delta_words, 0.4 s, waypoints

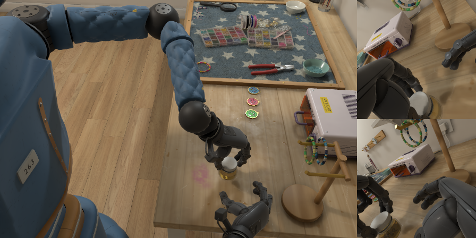R 154 698 427, -20 42 88, 98 0 22, 72, tips 17 3 123, 28 91 125, 6 91 125, -13 40 67. L 137 686 513, 0 100 0, -94 0 -34, 40, tips 17 -15 123, 26 -71 125, 6 -73 124, -13 -40 66. Camera 742, 0 71 70, 100 1 0

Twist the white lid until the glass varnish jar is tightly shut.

R right 0 close 1t500500501i500500500m500500500r500500500 L near 1 close 20t502471494i499512496m500513496r500500496
